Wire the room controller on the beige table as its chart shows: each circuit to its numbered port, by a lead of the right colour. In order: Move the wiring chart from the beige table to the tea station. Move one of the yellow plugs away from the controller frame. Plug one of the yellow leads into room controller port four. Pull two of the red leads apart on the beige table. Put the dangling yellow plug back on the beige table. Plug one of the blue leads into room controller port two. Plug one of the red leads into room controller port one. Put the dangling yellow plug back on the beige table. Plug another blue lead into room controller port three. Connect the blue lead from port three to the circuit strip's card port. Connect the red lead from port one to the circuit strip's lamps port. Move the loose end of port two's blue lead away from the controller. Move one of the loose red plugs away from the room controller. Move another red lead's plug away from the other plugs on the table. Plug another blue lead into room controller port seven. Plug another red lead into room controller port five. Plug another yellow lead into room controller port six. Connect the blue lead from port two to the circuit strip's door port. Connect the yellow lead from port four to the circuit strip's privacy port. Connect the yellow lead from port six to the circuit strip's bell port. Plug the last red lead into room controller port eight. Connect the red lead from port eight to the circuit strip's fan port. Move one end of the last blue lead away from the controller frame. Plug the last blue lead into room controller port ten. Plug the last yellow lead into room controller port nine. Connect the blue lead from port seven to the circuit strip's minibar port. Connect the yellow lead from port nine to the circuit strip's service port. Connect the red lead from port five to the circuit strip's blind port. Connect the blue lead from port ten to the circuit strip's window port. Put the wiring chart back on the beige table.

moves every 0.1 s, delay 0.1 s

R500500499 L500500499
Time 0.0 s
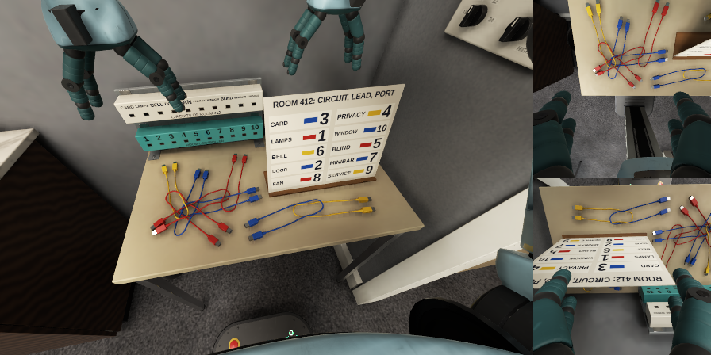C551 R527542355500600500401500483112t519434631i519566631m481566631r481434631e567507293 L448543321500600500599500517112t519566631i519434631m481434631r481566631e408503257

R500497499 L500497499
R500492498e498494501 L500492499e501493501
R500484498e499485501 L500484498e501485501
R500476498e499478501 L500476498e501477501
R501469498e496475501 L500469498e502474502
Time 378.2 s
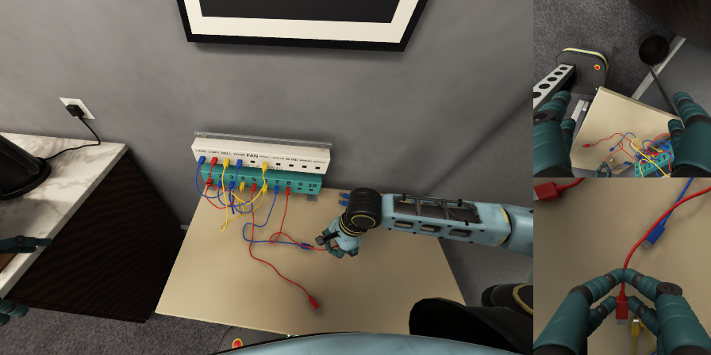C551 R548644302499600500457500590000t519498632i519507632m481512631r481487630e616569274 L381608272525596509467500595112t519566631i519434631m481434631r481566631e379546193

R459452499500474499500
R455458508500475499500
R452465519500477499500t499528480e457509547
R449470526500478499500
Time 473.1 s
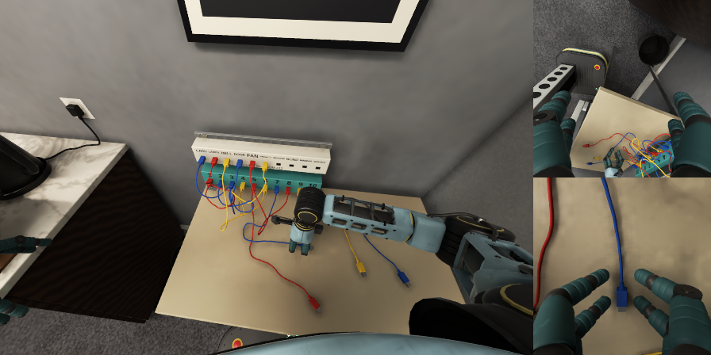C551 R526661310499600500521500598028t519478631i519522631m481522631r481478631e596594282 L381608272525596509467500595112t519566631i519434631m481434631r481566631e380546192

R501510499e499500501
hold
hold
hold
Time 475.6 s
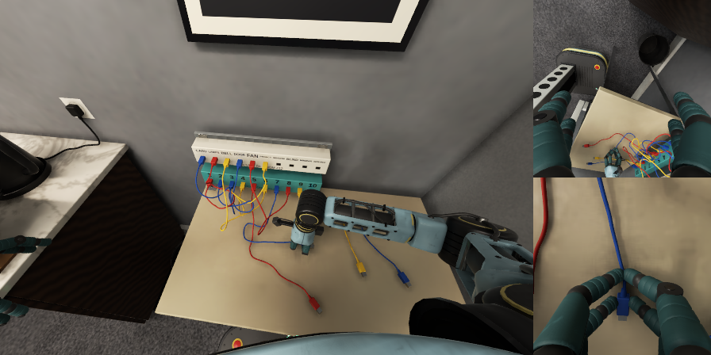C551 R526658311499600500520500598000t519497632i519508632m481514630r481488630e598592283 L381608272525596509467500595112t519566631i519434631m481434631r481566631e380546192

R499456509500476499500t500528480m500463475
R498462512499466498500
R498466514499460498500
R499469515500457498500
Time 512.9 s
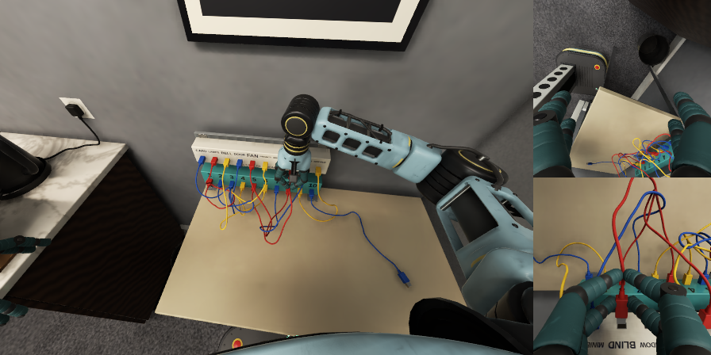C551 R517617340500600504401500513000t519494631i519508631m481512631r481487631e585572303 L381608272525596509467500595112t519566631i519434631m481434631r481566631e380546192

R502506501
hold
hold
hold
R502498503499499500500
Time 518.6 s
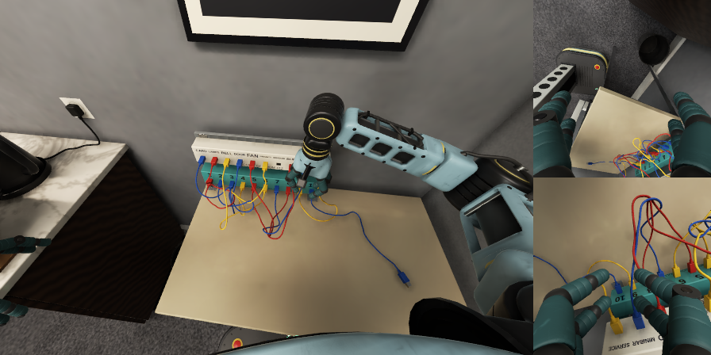C551 R530610327501600503416500554028t519478631i519521631m481522631r481479631e600570294 L381608272525596509467500595112t519566631i519434631m481434631r481566631e380546192

R543507476499542500500
R544511477499542500500
R545515477499542501500
R546520478499542501500
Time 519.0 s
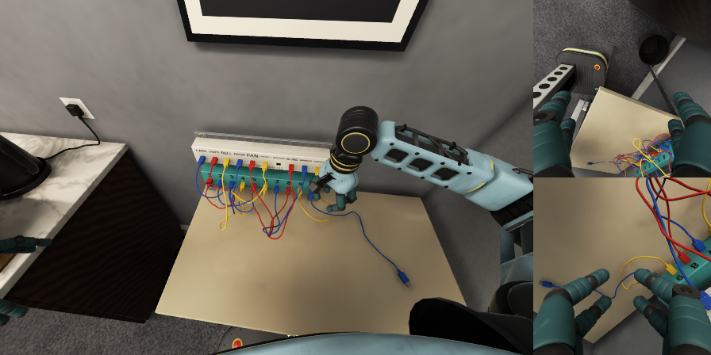C551 R545613319501600501453499588027t519478631i519521631m481522631r481479631e613567281 L381608272525596509467500595112t519566631i519434631m481434631r481566631e380546192

R546525478499542501500
R547528478499542500500
R547530478499542500500
R548531478500541500500
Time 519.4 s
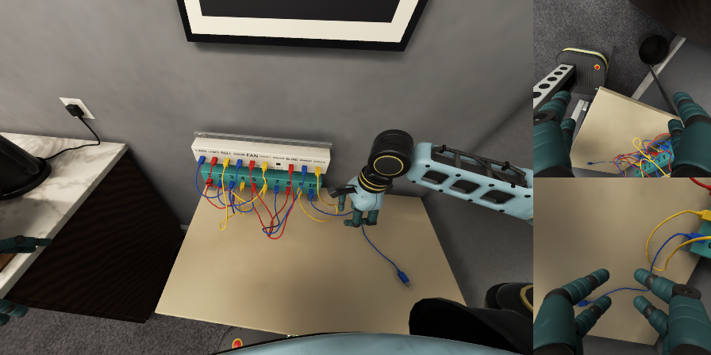C551 R560622312501600500502500600027t519478631i519521631m481522631r481479631e622558265 L381607272525596509467500595112t519566631i519434631m481434631r481566631e379546193

R549531478500541500500
R550531477500541500500
R550530477500541500500e504472467
R551530477501541501500
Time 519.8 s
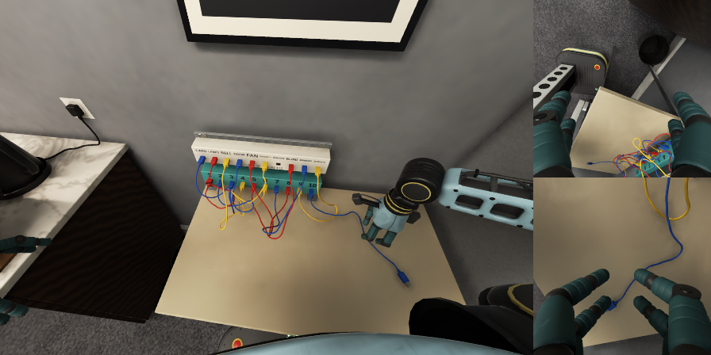C551 R577633304500600499549500587027t519478631i519521631m481522631r481479631e625546252 L381608272525596509467500595112t519566631i519434631m481434631r481566631e379546193

R552530477501542500500
R549532477501539500500
R544533479501535500500
R533532484500526500500
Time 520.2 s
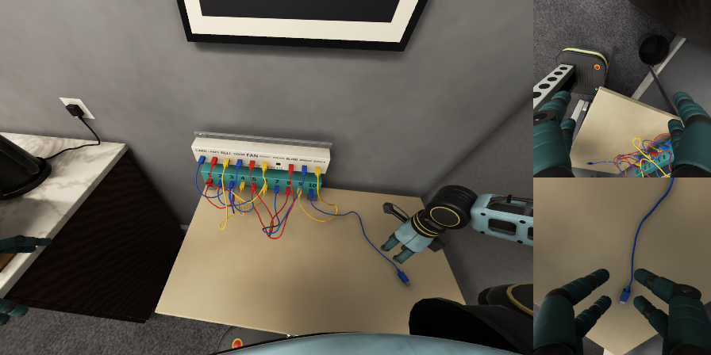C551 R594644297499600500584500554027t519478631i519521631m481522631r481479631e624541246 L381607272525596509467500595112t519566631i519434631m481434631r481566631e379546193

R520528490500515500500
R509520495
hold
R500503499
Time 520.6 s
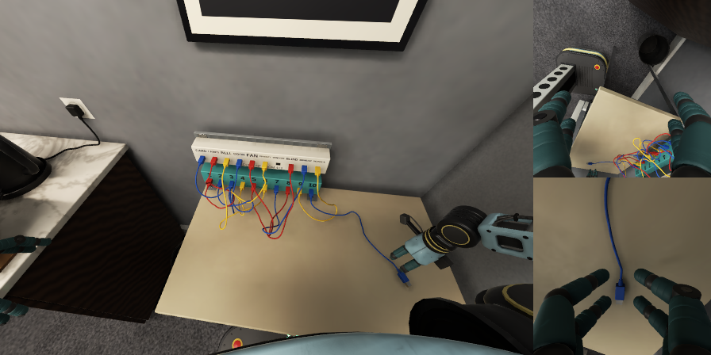C551 R601653293499600500593501537027t519478631i519521631m481522631r481479631e624542247 L381607272525596509467500595112t519566631i519434631m481434631r481566631e379546193

hold
hold
R500500500
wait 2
R500500500
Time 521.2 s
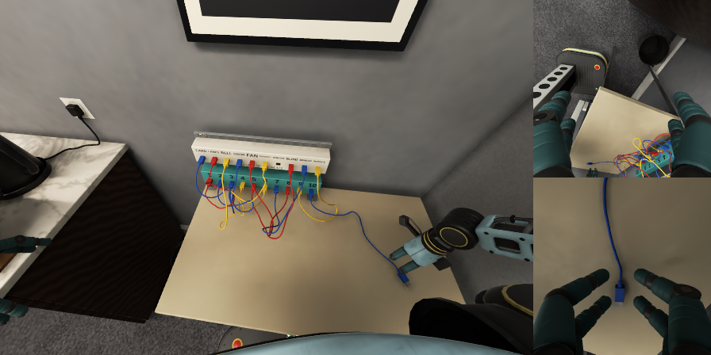C551 R601654294499600500593500538027t519478631i519521631m481522631r481479631e625543247 L381607272525596509467500595112t519566631i519434631m481434631r481566631e379546193

R499500500
hold
R500500500
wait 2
R501507496500504500500
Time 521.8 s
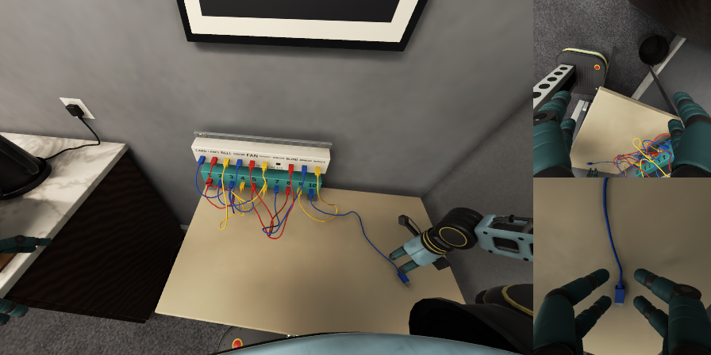C551 R601654294499600501593500538027t519478631i519521631m481522631r481479631e625543247 L381607272525596509467500595112t519566631i519434631m481434631r481566631e379546193

R502515493500507499500
R502521492500507499500
R502521493501506500500
R501519495
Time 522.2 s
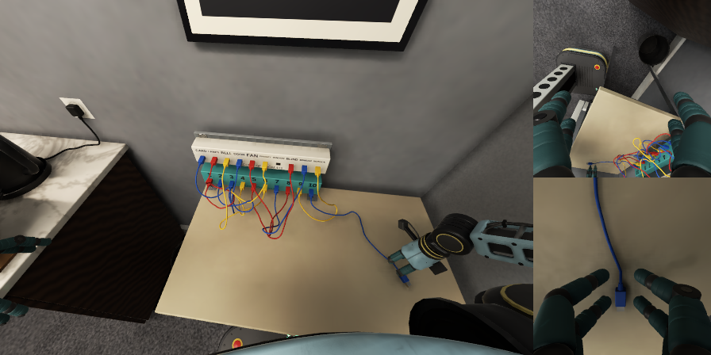C551 R601660292500600501595500531027t519478631i519521631m481522631r481479631e625546250 L381607272525596509467500595112t519566631i519434631m481434631r481566631e379546193

R500514497
R500509498
hold
R500501500
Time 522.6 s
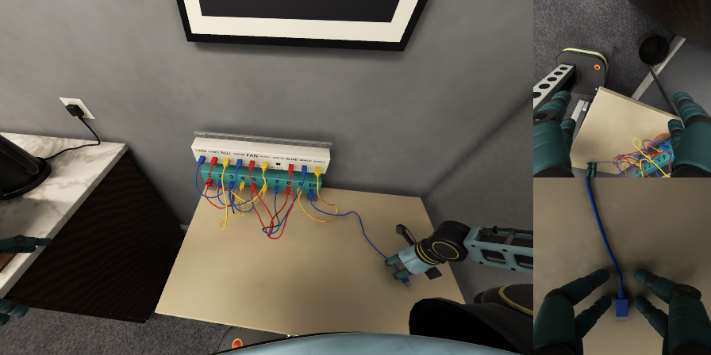C551 R601664291500600501596500529027t519478631i519521631m481522631r481479631e625548251 L381607272525596509467500595112t519566631i519434631m481434631r481566631e379546193

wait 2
Rt500505500i500494500m500496500r500505500
hold
Rt500505500i500494500m500496500r500505500
Rt500505500i500494500m500496500r500505500
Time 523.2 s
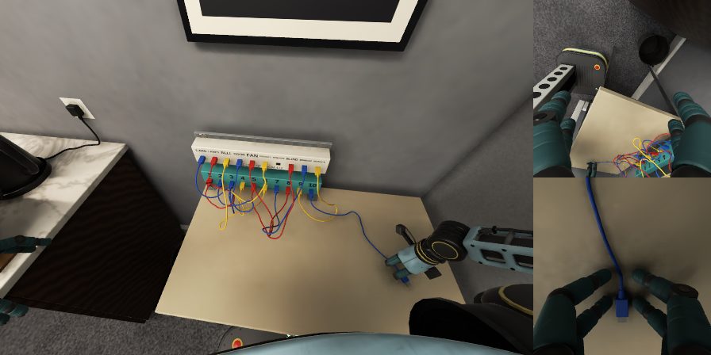C551 R601664291500600501596500529019t519482631i519517631m481519631r481482631e625548251 L381607272525596509467500595112t519566631i519434631m481434631r481566631e379546193

Rt500505500i500494500m500496500r500505500
Rt500505500i500494500m500496500r500505500
Rt500505500i500494500m500496500r500505500
Rt500505500i500494500m500501500r500501500
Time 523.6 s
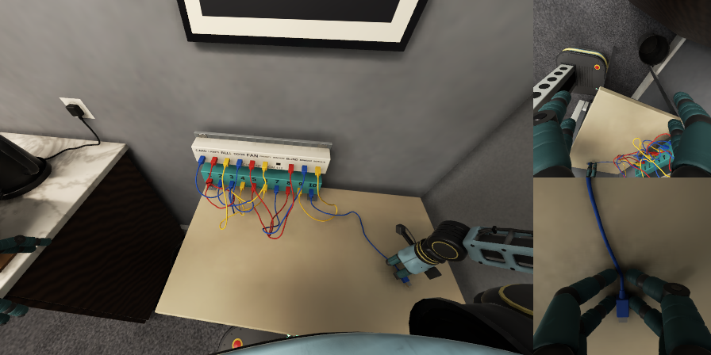C551 R601664291500600501596500529006t519488631i519510631m481515631r481485632e625548251 L381607272525596509467500595112t519566631i519434631m481434631r481566631e379546193

Rt500505500i500495500
Rt500505500i500494500
Rt500506500i500493499
Rt500507499
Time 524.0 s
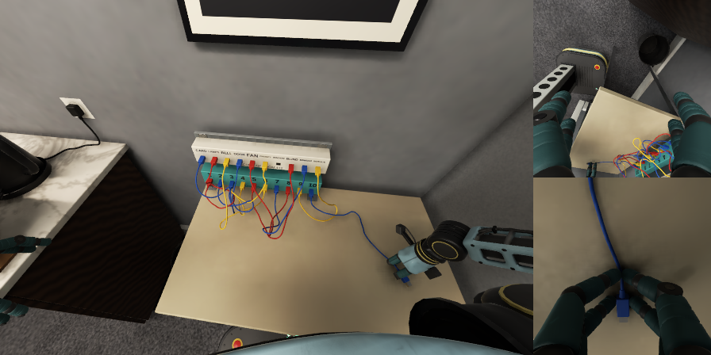C551 R601664291500600501596500529000t519492632i519507632m481517631r481485632e625548251 L381607272525596509467500595112t519566631i519434631m481434631r481566631e379546193

Rt500506499i500495498r500502499
Rt500513493i500480490m500483494r500518493
Rt500523486i500466477m500469484r500532482
Rt500529479i500458465m500461474r500540472
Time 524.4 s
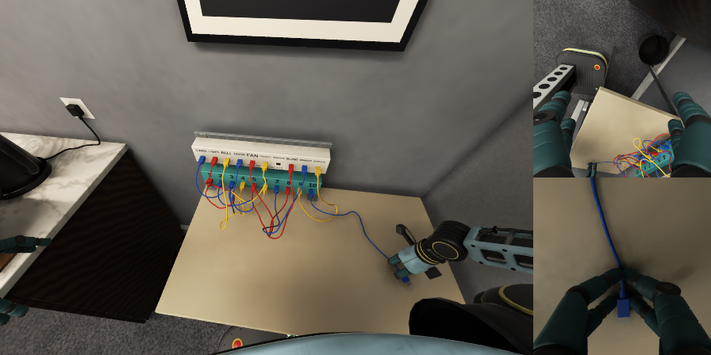C551 R601664291500600502596500529000t519495632i519506633m481515631r481488631e625548251 L381607273525596509467500595112t519566631i519434631m481434631r481566631e380546193

Rt500528480
Rt500527481
Ri500459466
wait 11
R500495499
R500487499499500500500
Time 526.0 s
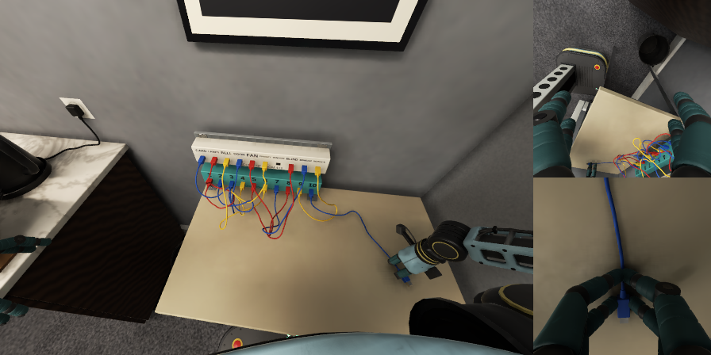C551 R601664291500600502596500529000t519496631i519506632m481514631r481489631e625548251 L381607272525596509467500595112t519566631i519434631m481434631r481566631e379546193

R499471500499499500500
R496459501499497500500
R484454506499488500500
R470457511499479500500
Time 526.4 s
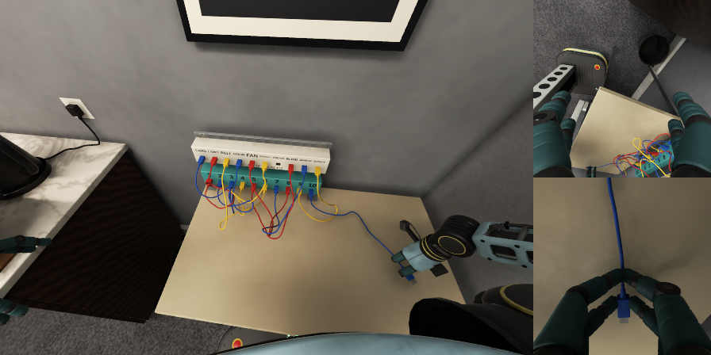C551 R600654292500600501595500531000t519496631i519506632m481514631r481489631e624540246 L381607272525596509467500595112t519566631i519434631m481434631r481566631e379546193

R457462516499469500500
R450466519499464499500
R447468520499461499500
R445468520499459500500
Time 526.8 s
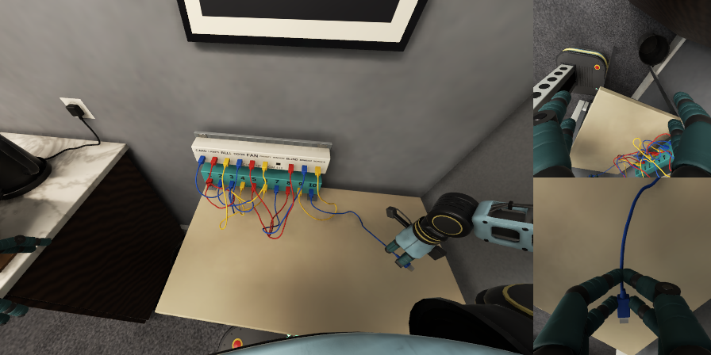C551 R586640297501600500578500563000t519496631i519506632m481514631r481489631e625543249 L381607272525596509467500595112t519566631i519434631m481434631r481566631e379546193

R445467520499459500500
R445467520500458500500
R445467519500458500500
R445468519500458500500
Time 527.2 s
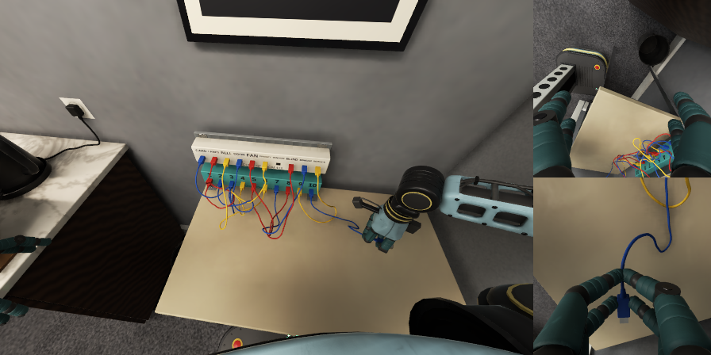C551 R567629304502600500539500592000t519496631i519506632m481514631r481489631e623554260 L381607272525596509467500595112t519566631i519434631m481434631r481566631e379546193

R446470519500458499500e477538552
R447472519500458499500m500462474
R448477519500457499500
R449481518500458499500
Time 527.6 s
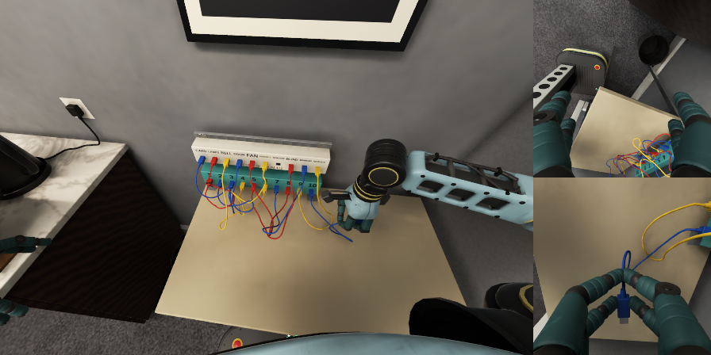C551 R549619311503600500490500600000t519497630i519506632m481514631r481489631e614567278 L381608272525596509467500595112t519566631i519434631m481434631r481566631e379546193

R450485518501458500500
R451486518501458500500
R453487519501458500500
R454487519501459500500e457500534
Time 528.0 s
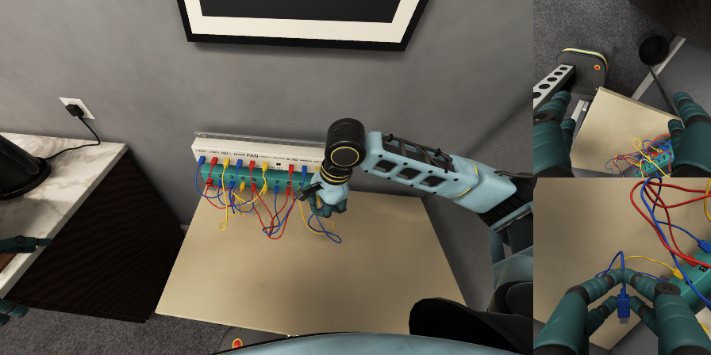C551 R532614318503600502443500582000t519497630i519506632m481514631r481489631e599573293 L381608272525596509467500595112t519566631i519434631m481434631r481566631e380546192

R454488520501459500500e460490531
R455487520501459500500e461484528
R457488522502460500500
R461491523502462501500
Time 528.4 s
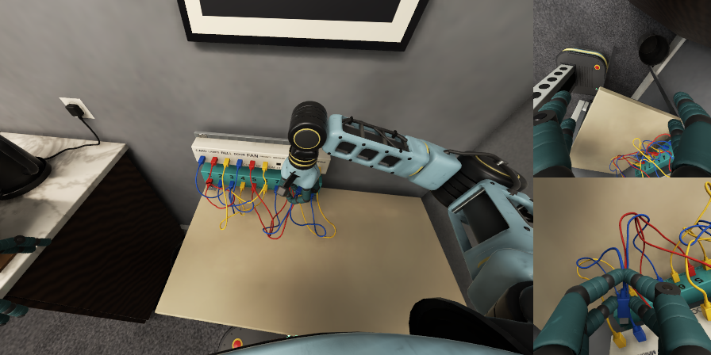C551 R516610325503600503411501545000t519497630i519506632m481514631r481489631e585569304 L381608272525596509467500595112t519566631i519434631m481434631r481566631e380546192

R472500528501471501500
R485509531501482501500
R496519530501492501500
R502525526
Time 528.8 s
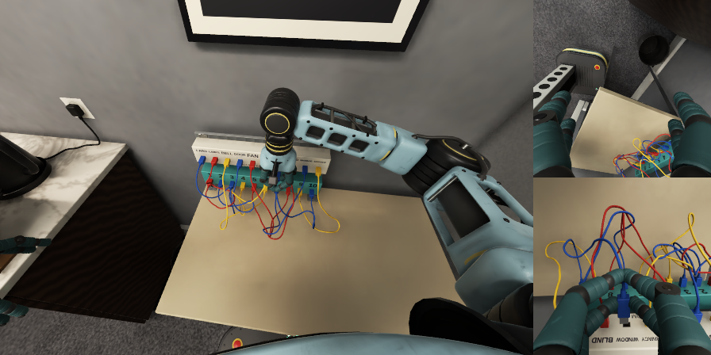C551 R506610335501600504401501514000t519497630i519506632m481514631r481489631e577568307 L381608272525596509467500595112t519566631i519434631m481434631r481566631e380546192

R504524518
R504520511
R503512505
hold
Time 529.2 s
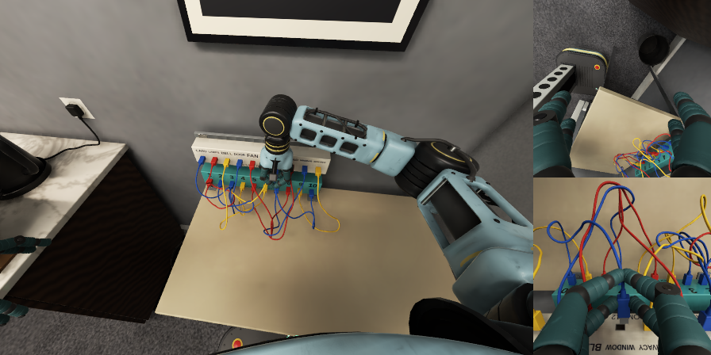C551 R507618341501600504401500513000t519497630i519506632m481514631r481489631e576570307 L381608272525596509467500595112t519566631i519434631m481434631r481566631e380546192

hold
hold
hold
hold
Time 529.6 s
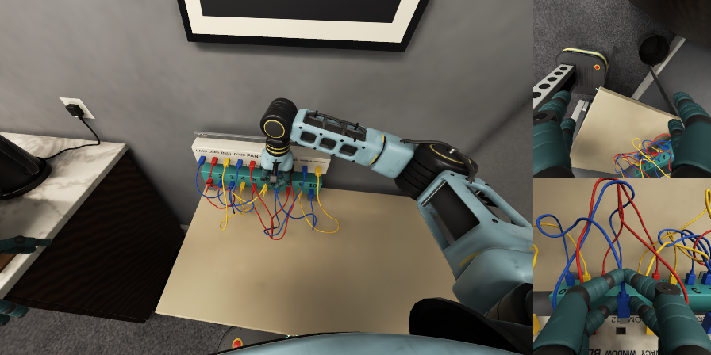C551 R507619342501600505401500513000t519497630i519506632m481514631r481489631e576571306 L381608272525596509467500595112t519566631i519434631m481434631r481566631e380546192

hold
R502499498
hold
hold
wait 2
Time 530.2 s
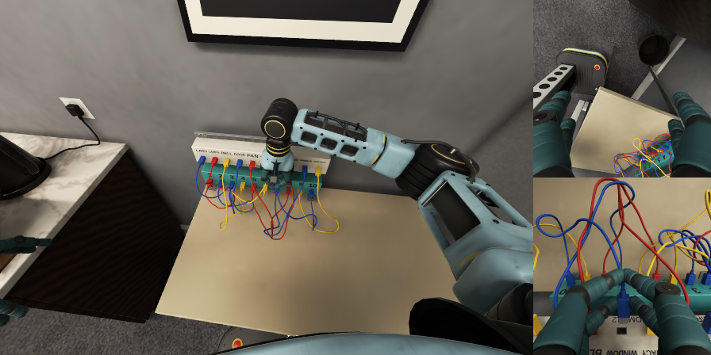C551 R507619341501600505401500513000t519497630i519506632m481514631r481489631e576571306 L381608272525596509467500595112t519566631i519434631m481434631r481566631e380546192

hold
R503498504499500500500
R505497508497500500500
R505498510
R504499509
R503499507
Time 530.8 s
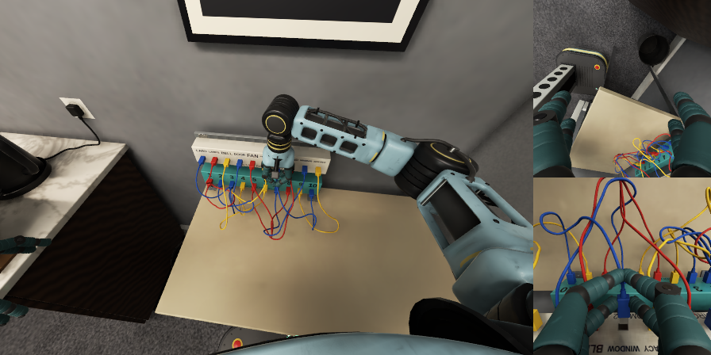C551 R508618344501600502401500513000t519497630i519506632m481514631r481489631e575570307 L381608272525596509467500595112t519566631i519434631m481434631r481566631e380546192

R502499506
R502499505
R502500504
hold
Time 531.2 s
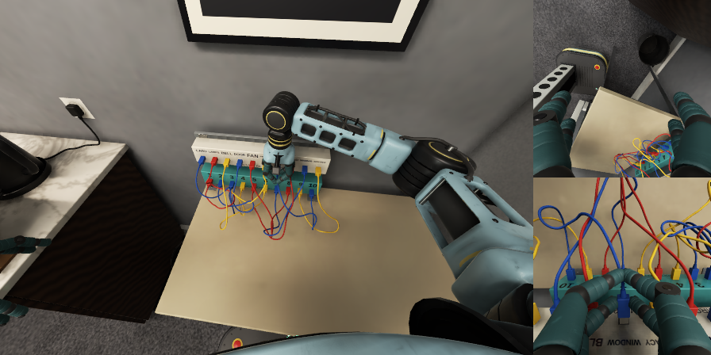C551 R508618346501600502401500513000t519497630i519506632m481514631r481489631e574570307 L381608272525596509467500595112t519566631i519434631m481434631r481566631e380546192

hold
hold
R502500505
R502499508
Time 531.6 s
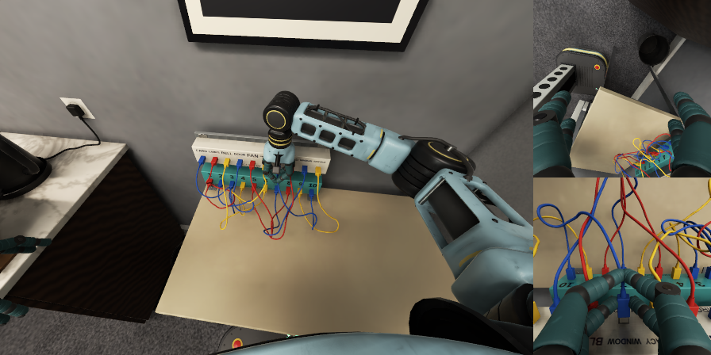C551 R509618347501600502401500513000t519497630i519506632m481514631r481489631e574570308 L381608272525596509467500595112t519566631i519434631m481434631r481566631e380546193

R503499512
R503500513
R503500513
hold
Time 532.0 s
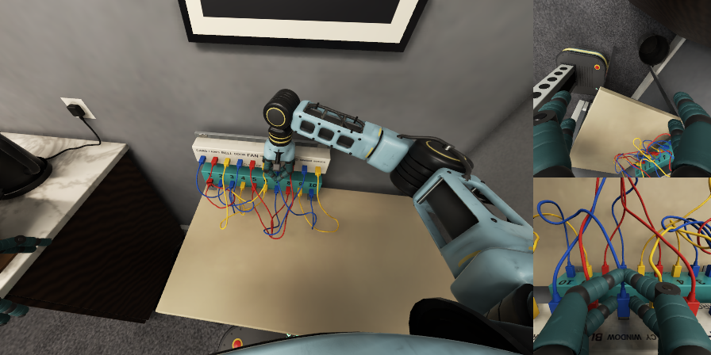C551 R509618350501600502401500513000t519497630i519506632m481514630r481489631e573570309 L381608273525596509467500595112t519566631i519434631m481434631r481566631e380546194

R502501505
R501501500
R501501499
hold
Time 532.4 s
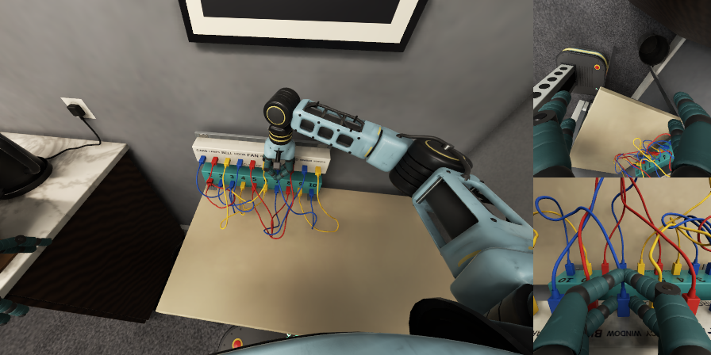C551 R509618350501600502401500513000t519497630i519506632m481514630r481489631e573570308 L381608273525596509467500595112t519566631i519434631m481434631r481566631e380546193

hold
hold
R501499499
hold
hold
